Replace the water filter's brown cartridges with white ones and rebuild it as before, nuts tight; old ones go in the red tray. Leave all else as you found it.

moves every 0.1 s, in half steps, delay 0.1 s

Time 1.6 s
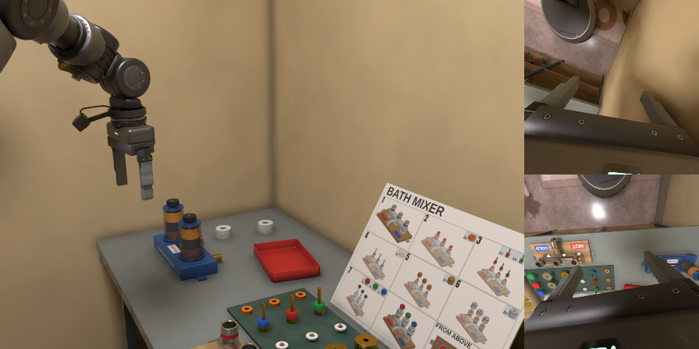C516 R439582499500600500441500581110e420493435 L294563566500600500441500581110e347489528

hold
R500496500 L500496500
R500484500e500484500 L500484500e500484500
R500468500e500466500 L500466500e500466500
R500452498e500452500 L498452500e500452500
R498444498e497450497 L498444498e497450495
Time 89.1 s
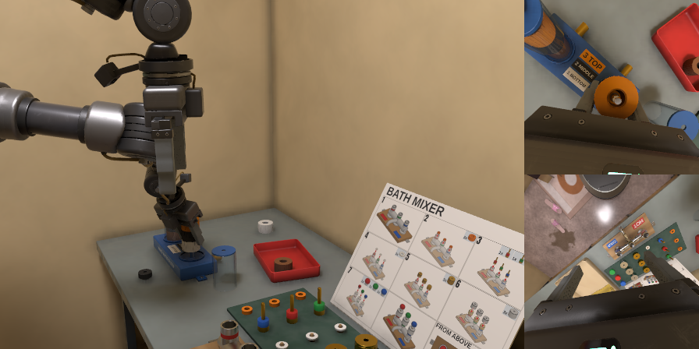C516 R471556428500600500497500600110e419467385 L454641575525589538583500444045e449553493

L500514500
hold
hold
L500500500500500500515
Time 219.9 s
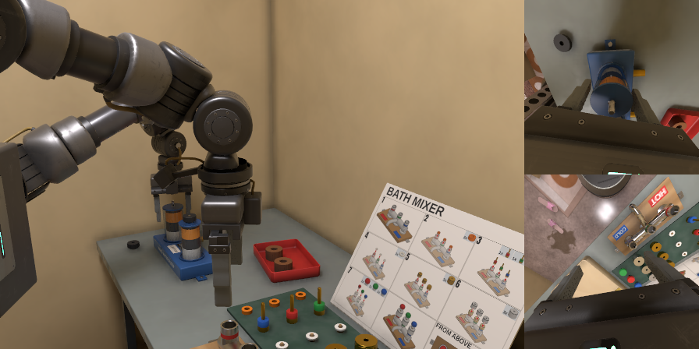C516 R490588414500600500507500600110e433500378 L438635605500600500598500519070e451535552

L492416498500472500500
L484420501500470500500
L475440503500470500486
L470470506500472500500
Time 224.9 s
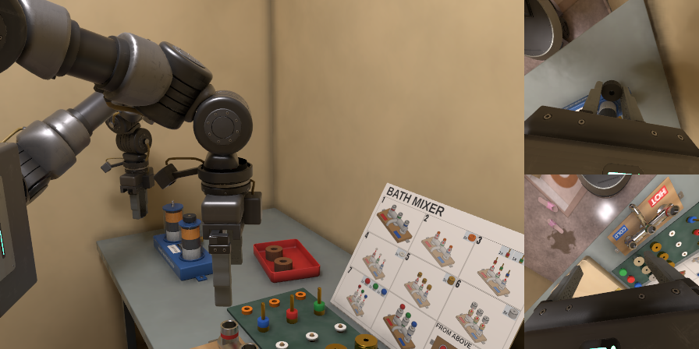C516 R490588415500600500507500600110e433500378 L414633609500600500524500597033e437526562

L568440488500460500500
L572442487500460500500
L566450490500464500500
L551462493500468500500
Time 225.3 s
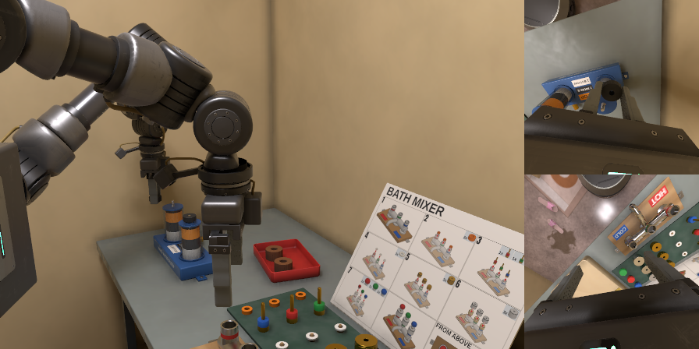C516 R490588414500600500507500600110e433500378 L427621606500600500497500600033e438518553

L536476494500476500500
L528490496500484500500
L521506496500490500500
L513522499
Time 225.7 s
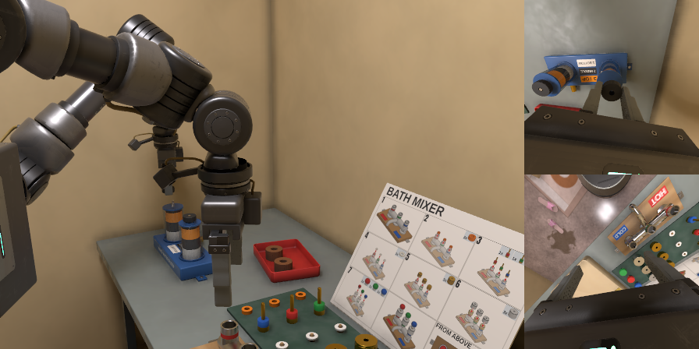C516 R490588414500600500507500600110e433500378 L436616605499600500479500598033e439514548

L506526499
hold
hold
hold
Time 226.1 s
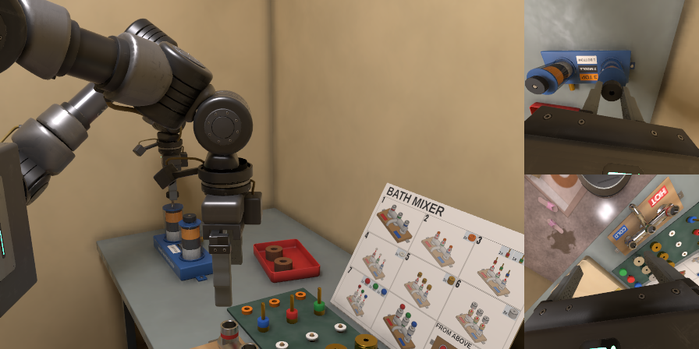C516 R490588415500600500507500600110e433500378 L438620605499600500477500597033e440516549

hold
hold
L500502500
L500504500
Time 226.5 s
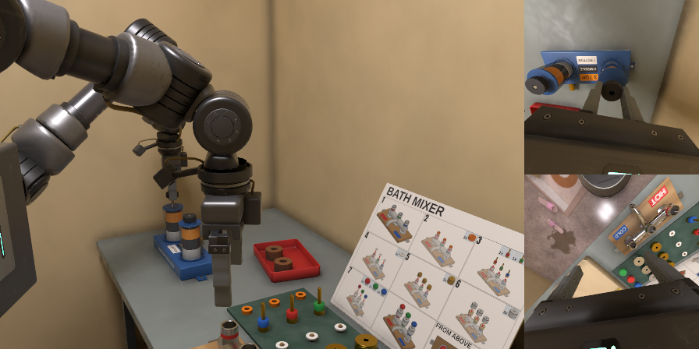C516 R490588414500600500507500600110e433500378 L438620605499600500477500597033e440516549

L498506498
L498508498
L500510500
L500512500
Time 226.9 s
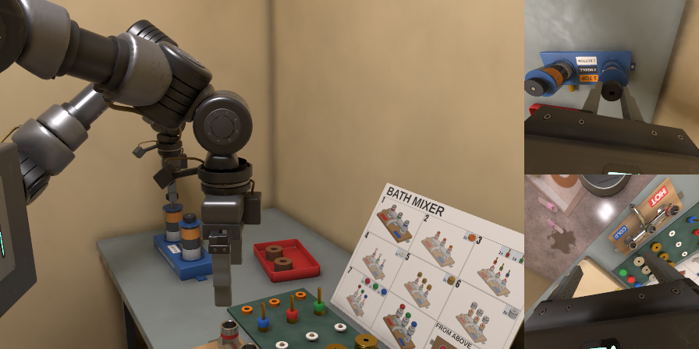C516 R490588414500600500507500600110e433500378 L438621605499600500477500597033e440517549

L500512500
L500512500
L500510500500510500500
L498506498500550500500
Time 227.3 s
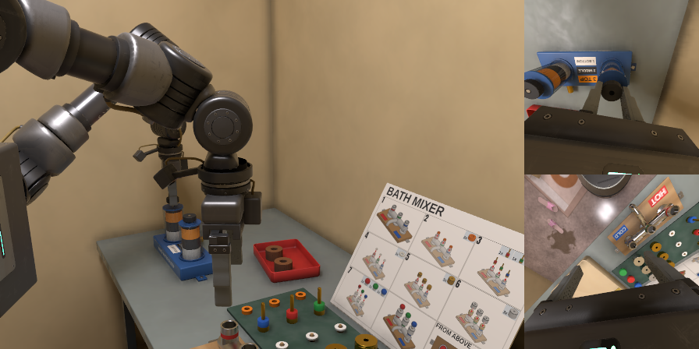C516 R490588414500600500507500600110e433500378 L438624605499600500478500597033e441519550

L498502498500592500500
L498500498500616500500
L498500498500620500500
L498500498500618500500
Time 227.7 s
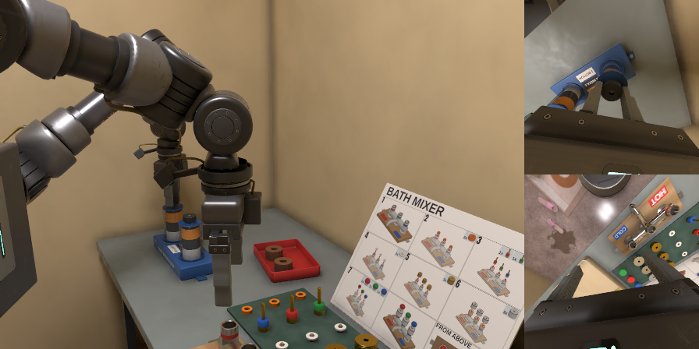C516 R490588414500600500507500600110e433500378 L438624605500600500539500592033e445522549

L498500498500618500500
L498500498500618502500
L498500500500618502500
L498502500498620502500
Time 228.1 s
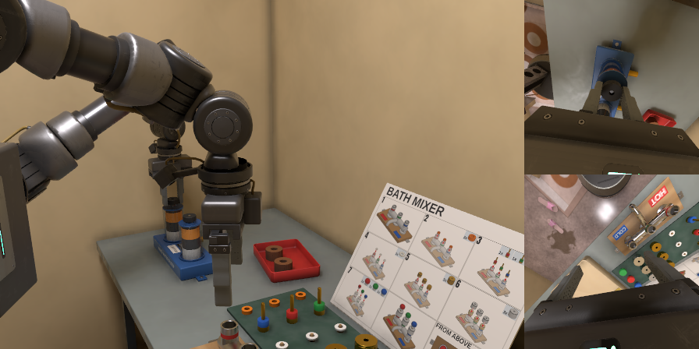C516 R490588415500600500507500600110e433500378 L438624605500600501594500534033e449527548

L498502500500618502500
L498502500500618502500
L500502500500618502500
L500502500500618502500e508514500
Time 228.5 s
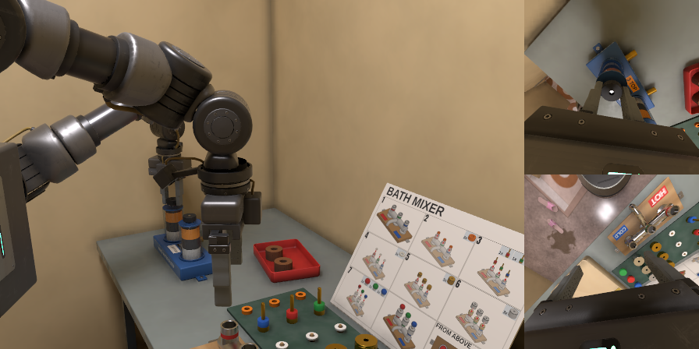C516 R490588414500600500507500600110e433500378 L438624605500600500589500454033e453533548

L500502500500620500500e500500500
L500502500500620500500
L500502500500618500500e500500500
L500502500500618502500
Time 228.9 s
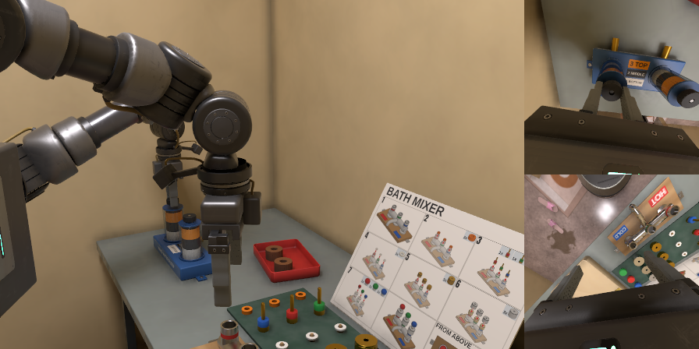C516 R490588414500600500507500600110e433500378 L437624605500600500526500404033e454535548

L500502500500618500500e498496502
L500502500500618500500e498498500
L500502500500618500500e498498500
L500502498500620502500e500500500
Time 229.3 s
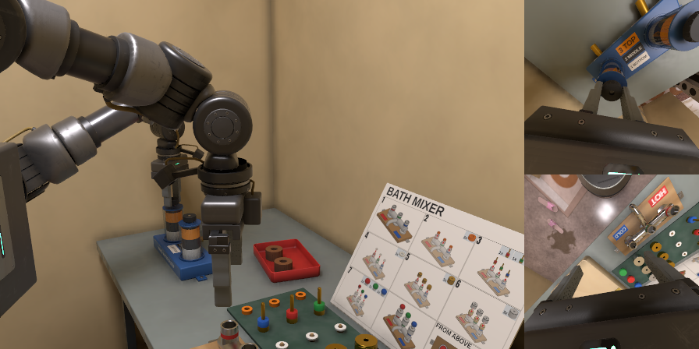C516 R490588414500600500507500600110e433500378 L437624605500600500447500415033e454535549

L500502498500620502500
L500502498498618502500e500500502
L500502498498618502500
L500502498500618500500e498496502
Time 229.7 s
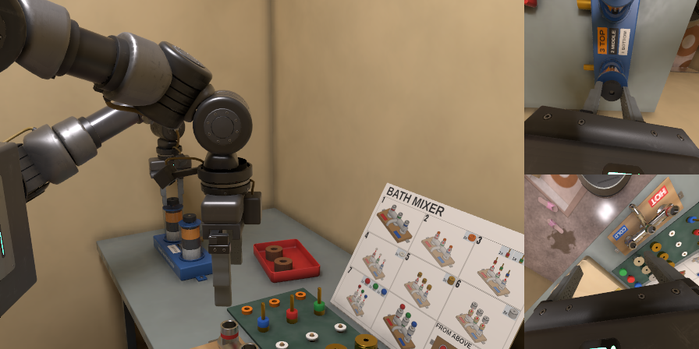C516 R490588414500600500507500600110e433500378 L438624605500600500402500481033e454535548

L500502498500608502500e498498500
L500502498500568502500
hold
L500500498500504500500
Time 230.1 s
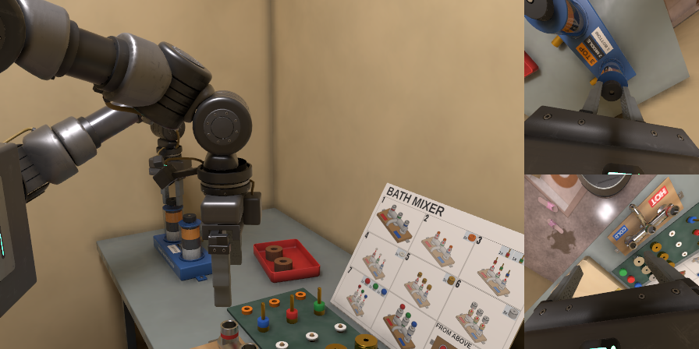C516 R490588414500600500507500600110e433500378 L438624605500600501409500541033e454535548

hold
L500500498500500500510
L500502498500472500509
L500502498500428500500
L500500500500396500500
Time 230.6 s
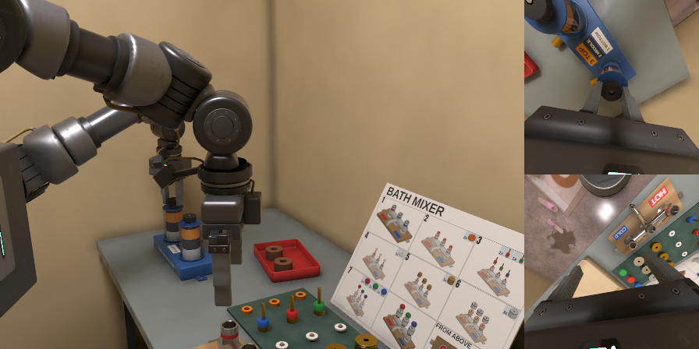C516 R490588414500600500507500600110e433500378 L438624605500600500407500536035e454535548

L500498500500384500500e481470504
L498498500500384500500
L498500500500382500500
L498500500500384500500
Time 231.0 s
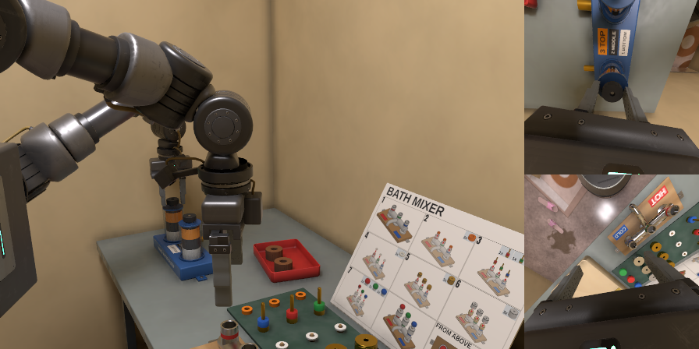C516 R490588414500600500507500600110e433500378 L438625605500600500408500462042e451530549

L500500500500384500500e479472504
L500498500502384500500
L500498500502382500500
L500498500502384500500
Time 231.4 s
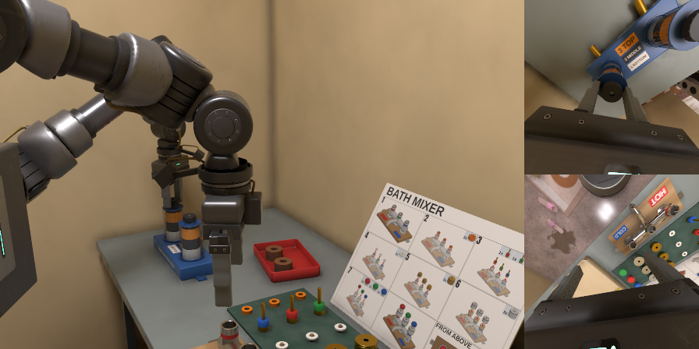C516 R490588414500600500507500600110e433500378 L438625605500600500464500407042e447525550

L500500500500382500500e474474507
L500500500500384500500
L500500498502384500500
L500500498502384500500e474476505
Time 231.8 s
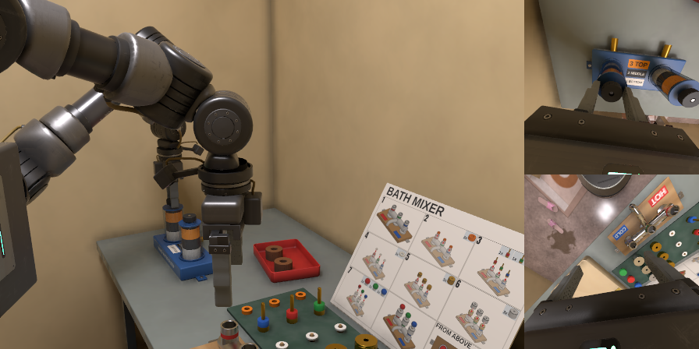C516 R490588414500600500507500600110e433500378 L438625605499600500543500410042e442520551

L500498500502384500500
L500498500500384498500
L498500500500382500500
L498500500500382500500
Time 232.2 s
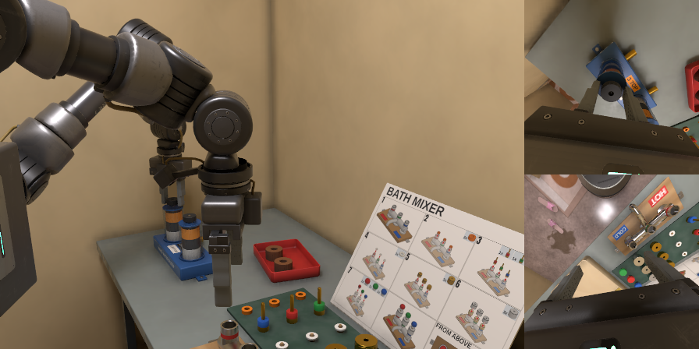C516 R490588414500600500507500600110e434500378 L438624605500600500595500469042e436516552

L500500500502384500500e469482510
L502498500502386500500
L500498498500384500486
L498500500500440500500
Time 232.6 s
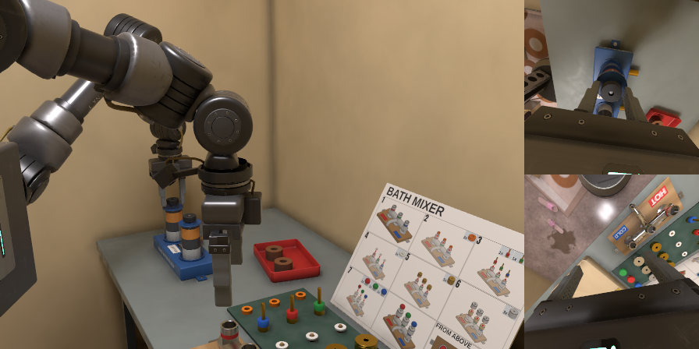C516 R490588414500600500507500600110e434500378 L438625605500600500588500547042e430512555

L498502500500528500500
L500500500500596500500
L500502500500618500500e529514488
L500502500500620500495
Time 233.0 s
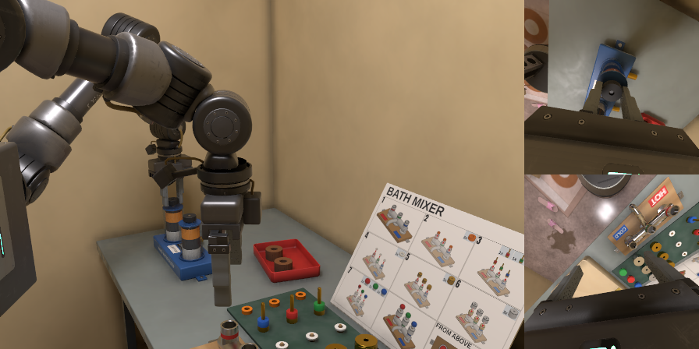C516 R490588414500600500507500600110e434500378 L438624605500600500589500546032e431513554

L500502500500620500500
L500502500500622500500
L500502500500622500500e528520492
L500502500500620500500
